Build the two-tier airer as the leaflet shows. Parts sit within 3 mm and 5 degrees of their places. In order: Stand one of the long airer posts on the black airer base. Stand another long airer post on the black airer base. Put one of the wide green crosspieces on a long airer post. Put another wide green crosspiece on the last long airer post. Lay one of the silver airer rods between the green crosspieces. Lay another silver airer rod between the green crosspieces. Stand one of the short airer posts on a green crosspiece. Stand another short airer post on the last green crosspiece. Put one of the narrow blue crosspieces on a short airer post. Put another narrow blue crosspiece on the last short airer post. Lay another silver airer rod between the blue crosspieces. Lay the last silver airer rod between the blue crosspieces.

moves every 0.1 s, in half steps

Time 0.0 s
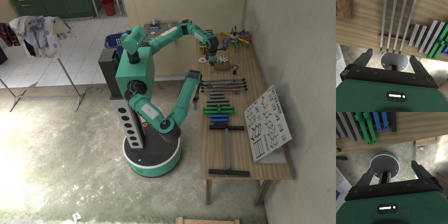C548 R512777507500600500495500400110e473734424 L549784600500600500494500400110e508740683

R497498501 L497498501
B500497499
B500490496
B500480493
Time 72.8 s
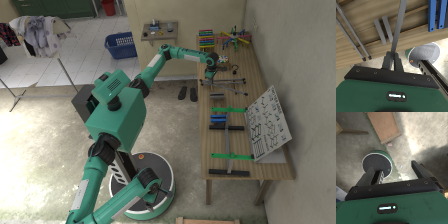C548 R453777353499600500469500405110e376743306 L544789562499600500445500417011e467747613

L482428423499536502500
L482434420500536500500
L485440418500536500500
L487450414499536502500
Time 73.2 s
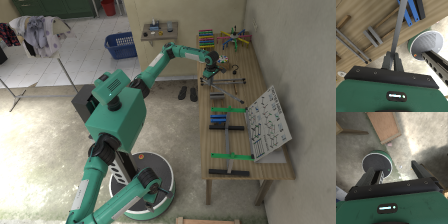C548 R453776353499600500469500405110e376742306 L541775545499600500424499435011e476741608

L491460412499536502500e552464458
L496470407498536499500e551464456
L498478404498536499500e555468449
L501490403499536502500e556468443
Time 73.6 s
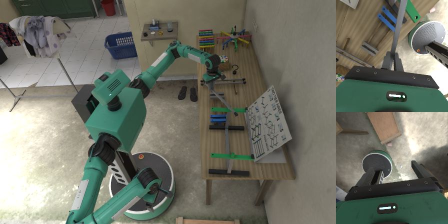C548 R453776353499600500469500405110e376742306 L540768525498600501409499458011e487734598

L504500401497536501500
L506508397498536499500
L507514396498536499500
L510516395497536501500
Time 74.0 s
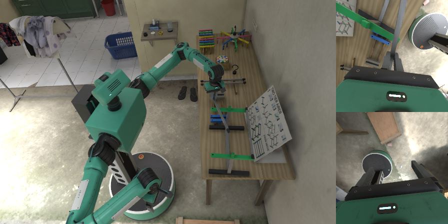C548 R453776353499600500469500405110e376743306 L541770502498600501401498485011e499729584

L511514398497536501500e553486417
L509514406500532500500
L506512418498528499500
L504508442498518499500
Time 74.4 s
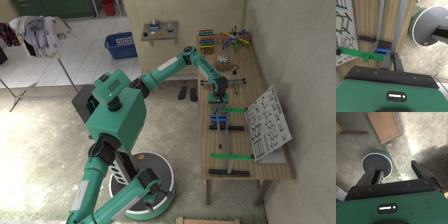C548 R453777353499600500469500405110e376743306 L543773481497600501400497509011e509727567

L502504469
L500500488498502499500
L499498497
hold
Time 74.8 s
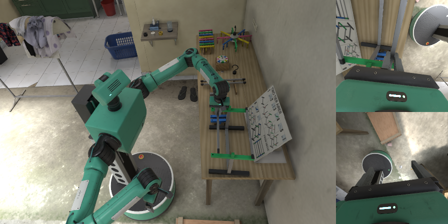C548 R453776353499600500469500405110e376743306 L544774477497600501401497513011e511727563

hold
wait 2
L498498503
L499500506
hold
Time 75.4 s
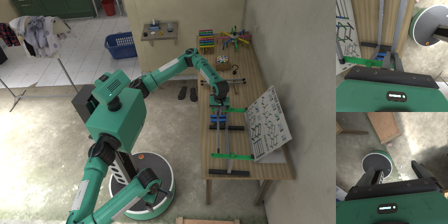C548 R453776353499600500469500405110e376743306 L544774477497600501401497513011e511728563

hold
hold
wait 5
L487502502
L477506503
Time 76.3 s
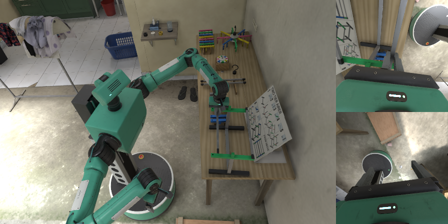C548 R453777353499600500469500405110e376743306 L542775477497600501401497513011e511728564

L467514504
L464518507e496502511
L475518507
L489512503
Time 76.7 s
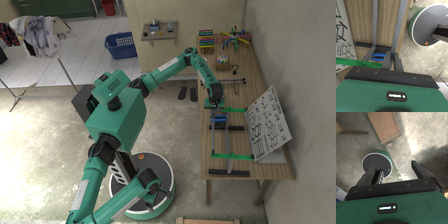C548 R453776353499600500469500405110e376742306 L537779478498600501401497513011e510728567

L497512501
L499510502
L496510502
L496508502
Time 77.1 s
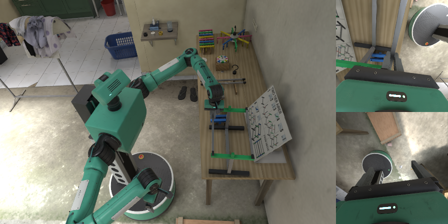C548 R453777353499600500469500405110e376742306 L536781478497600501401497513011e510730567

L496510502
L495512501
L495510501
L495508501
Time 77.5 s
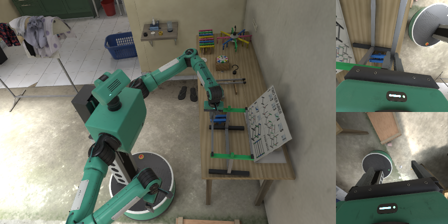C548 R453776353499600500469500405110e376742306 L536784478497600501401497513011e510731567

hold
L496502502
hold
hold
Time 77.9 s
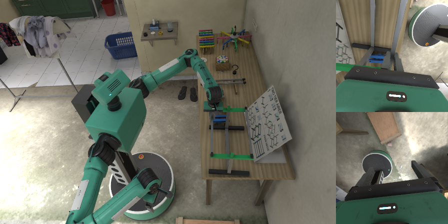C548 R453776353499600500469500405110e376742306 L535785478497600500401497513011e510731567

L499498502500500500517
hold
hold
hold
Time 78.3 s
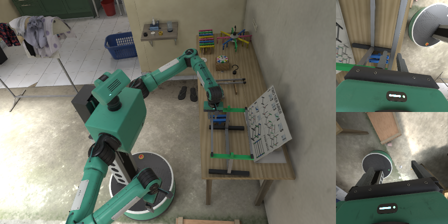C548 R453776353499600500469500405110e376742306 L535785478497600501401497513028e510731567

hold
hold
hold
hold
L497488501
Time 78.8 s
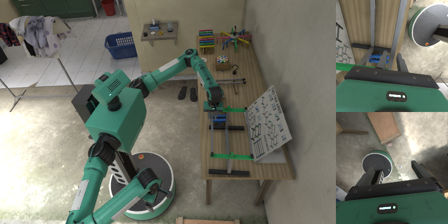C548 R453776353499600500469500405110e376742306 L535784478497600501401497513028e510731567

L498474503
L500464504500498500500
L499464509502496501500
L501472526505490503500
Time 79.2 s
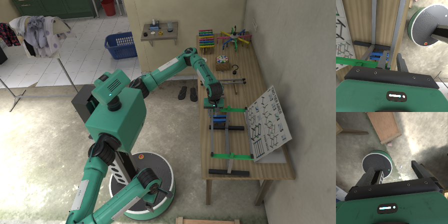C548 R453776353499600500469500405110e376742306 L536777479497600502401497510028e509729567

L506482545508482507500e488490516
L510490566509476508500e484492523
L511494576511470509500
L513498581513468510500
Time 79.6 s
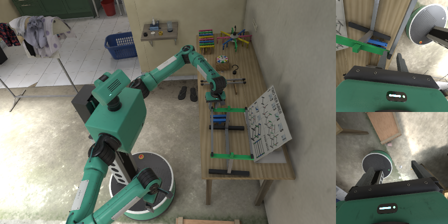C548 R453776353499600500469500405110e376743306 L538776493490599508401490490028e506728573

L514502580513468510500
L513504577513468510500
L513508577513466510500e487506522
L512514574515468511500e485502521
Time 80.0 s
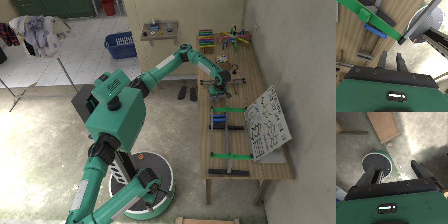C548 R453776353499600500469500405110e376742306 L542777510479597513408485465028e502730580

L513516573513468510500
L514520571513468510500
L514522571515468511500
L514526568514468508500e492498509
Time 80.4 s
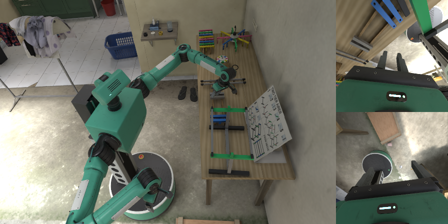C548 R453776353499600500469500405110e376743306 L546782525468593517420483442028e499732585

L515530566514468508500e491490508
L516530565513468510500
L516534565513468510500
L516538565513468510500
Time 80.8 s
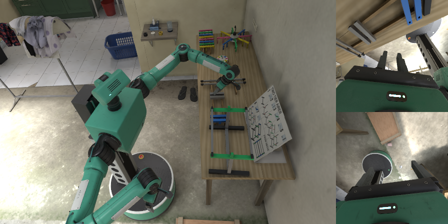C548 R453776353499600500469500405110e376743306 L549788538459590516436484425028e498733587

L514540564514468508500
L515540562514468508500
L516540560513468510500e510512490
L516540560513468510500
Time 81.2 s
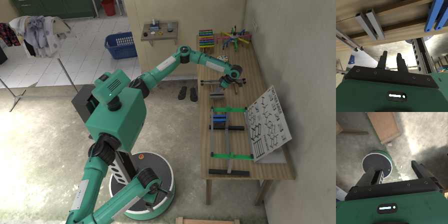C548 R453776353499600500469500405110e376743306 L553799553447584513460489409028e499737587

L517538558514468508500
L516538560514468508500
L516538560513468510500
L515536555513470510500
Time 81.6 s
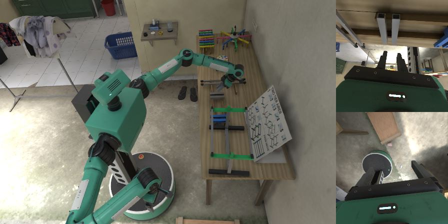C548 R453776353499600500469500405110e376743306 L558808566439579507484497401028e502742584

L514532547510476506500
L509522536507486504500
L505514524503494502500
L500506512
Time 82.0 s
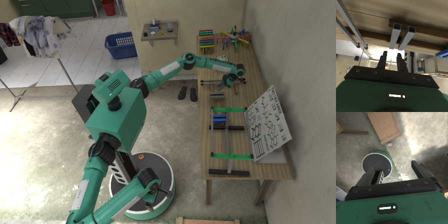C548 R453776353499600500469500405110e376743306 L560813573436576504494501400028e505747580

hold
hold
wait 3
L499496497
hold
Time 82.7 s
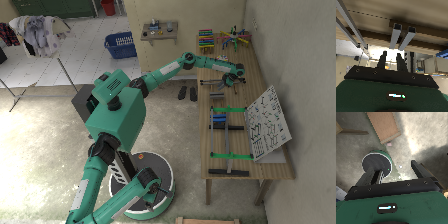C548 R453776353499600500469500405110e376743306 L560812573436577504494501400028e505747580

L497498498
hold
hold
L498508499
